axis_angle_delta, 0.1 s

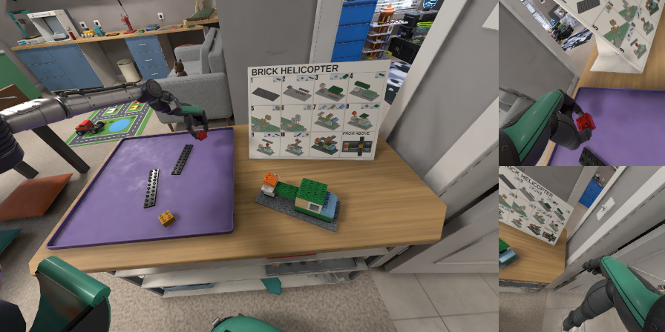R 390 -303 357, 0 0 -100, 100 -1 0, 96, tips 15 -12 123, 21 106 124, 4 106 125, -13 107 122, -28 104 102. L 631 435 74, 0 -2 -100, -93 36 -1, 14, tips 15 -27 124, 15 -66 125, 7 -44 63, -10 -41 57, -21 -41 52. Base. Camera 180 32 459, 63 30 -71, 36 -93 -8

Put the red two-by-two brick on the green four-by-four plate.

left position: -3.4 -4.0 1.6; rotation: -0.01 0.03 -1.00 8.3; gripper: 0.0; thumb: 0.4 -3.7 -1.6; index: 0.7 3.6 -1.7; middle: 0.0 -0.1 0.0; ring: 0.0 0.0 0.0; little: 0.0 0.0 0.0
base: 0.0 0.0 0.0
